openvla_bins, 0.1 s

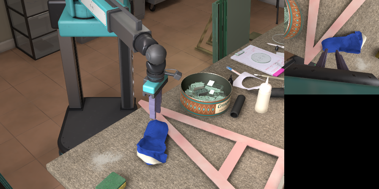R 52 73 1492, 1 81 59, -45 53 -72, 33. Camera 1817, -1 -81 -59

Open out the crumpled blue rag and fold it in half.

133 125 137 128 117 120 71
